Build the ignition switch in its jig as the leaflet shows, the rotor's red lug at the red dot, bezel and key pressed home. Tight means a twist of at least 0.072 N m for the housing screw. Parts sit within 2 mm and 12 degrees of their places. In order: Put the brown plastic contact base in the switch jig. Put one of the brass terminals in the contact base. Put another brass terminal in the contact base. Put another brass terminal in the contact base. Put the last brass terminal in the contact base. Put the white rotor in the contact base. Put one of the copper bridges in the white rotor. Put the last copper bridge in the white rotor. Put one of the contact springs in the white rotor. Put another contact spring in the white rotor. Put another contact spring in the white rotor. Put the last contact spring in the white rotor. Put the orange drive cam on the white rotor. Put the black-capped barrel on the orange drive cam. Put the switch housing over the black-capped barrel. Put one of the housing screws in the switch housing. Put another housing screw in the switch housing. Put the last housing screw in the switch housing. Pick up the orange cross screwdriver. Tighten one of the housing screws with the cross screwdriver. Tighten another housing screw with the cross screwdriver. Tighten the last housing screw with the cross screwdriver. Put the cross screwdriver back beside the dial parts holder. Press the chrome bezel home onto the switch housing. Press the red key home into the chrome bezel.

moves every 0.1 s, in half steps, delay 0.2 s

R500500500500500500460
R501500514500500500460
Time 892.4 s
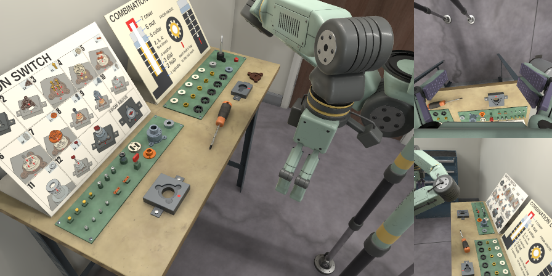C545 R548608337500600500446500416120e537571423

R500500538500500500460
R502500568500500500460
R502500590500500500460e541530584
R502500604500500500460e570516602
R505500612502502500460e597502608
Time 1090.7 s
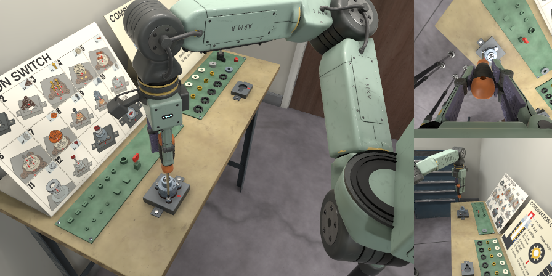C545 R484611349500600500462500592030e565562386

R478490495500420500500
R474496498500400500500e451536513
R474500502500394500500e456532509
R478500505502396500500e462530506
R479500509502396500500e476518503
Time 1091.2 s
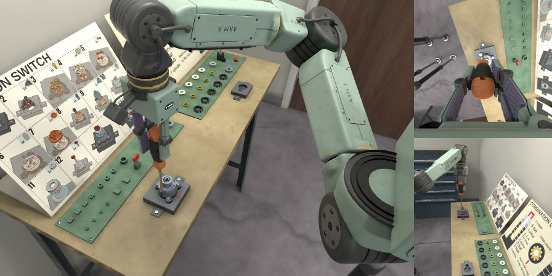C545 R479608349500600499417500556030e556572391

R483500515500396500500e488504499
R485500517500394500500e496498498
R489500521500394500500e498502500
R493498518502396502500e506494500
R499498524500396502500e508500502
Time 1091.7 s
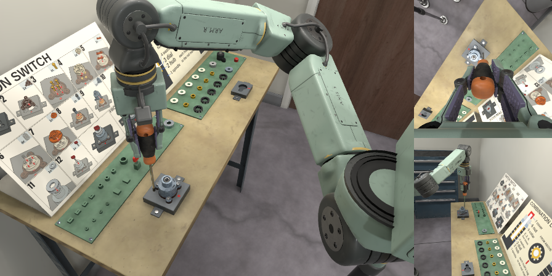C545 R475608352500600500406500466030e551576391

R502500526500398500500e512498501
R508502526500404500500e516502503
R511502519502414500500e522498503
R511502511502446500500e516498501
R506502506500480500500e506498500
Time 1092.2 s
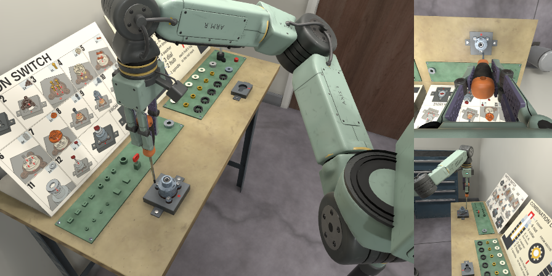C545 R475608358500600500467500405030e553576392

R502500502
hold
R500500498
R500508498
R500516498500506500500
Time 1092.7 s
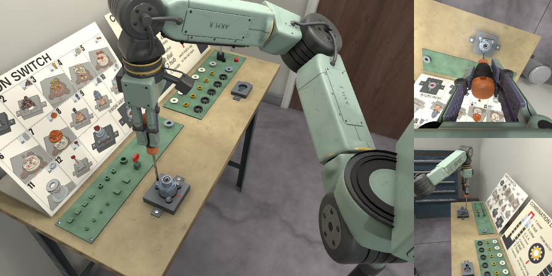C545 R476608359500600500483500401030e556576392

R500514500500540500500
R500508500500576500500
R500504500500596500500
R500506498500598500500
R500506498500600500500
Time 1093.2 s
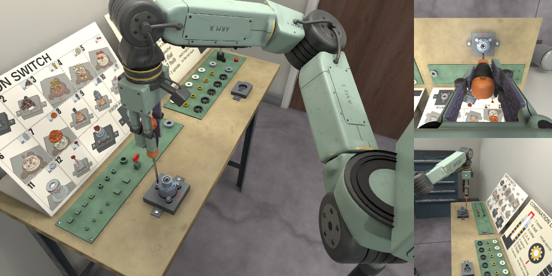C545 R476611359500600500450500414030e557574392

R500508498500600500500
R502506502498602500500
R500504502498602500500
R500504498500600500500
R498506498500600498500e507464478
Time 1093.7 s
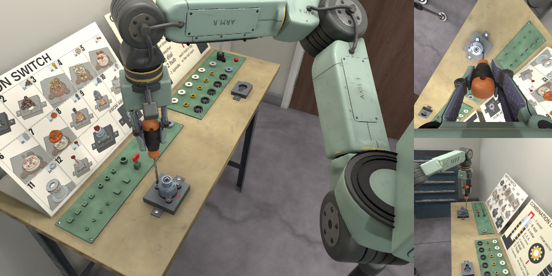C545 R476611359499600500401499485030e561564387

R500506498500600500500e505480488
R500506498500600500500e502496498
R500504498500600500500e500504502
R500504502498602500500e500504502
R500506502498600500500e500502502
